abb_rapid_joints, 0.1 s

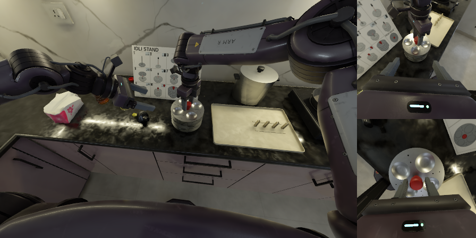R joints 119 -5 -131 69 -58 42 -73, 562 12 1012, 0 0 -100, 85 -52 0, 45. L joints -30 101 36 127 -37 20 88, 473 166 1114, 38 -66 -64, -87 -50 0, 90. Torso joints 745. Base. Head 6 52. Camera 131 11 1449, 61 6 -79, 11 -99 0
T_ROB_R: MoveAbsJ [118.8,-5.2,-130.7,68.7,-58.5,41.7,-73.2], vmax, fine, tool0;
T_ROB_R: g_MoveTo 45.5;
T_ROB_L: MoveAbsJ [-29.9,101.4,36.4,127.3,-37.3,19.6,88.1], vmax, fine, tool0;
T_ROB_L: g_MoveTo 90.0;
Set_torso [745.0];
Set_base [0.0,0.0,0.0];
Set_head [6.2,51.7];

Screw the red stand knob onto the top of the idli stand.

T_ROB_R: MoveAbsJ [118.7,-5.2,-130.8,68.8,-58.5,41.6,-100.1], vmax, fine, tool0;
T_ROB_L: MoveAbsJ [-30.0,101.4,36.4,127.3,-37.2,19.5,88.1], vmax, fine, tool0;
Set_base [-0.1,0.0,0.0];
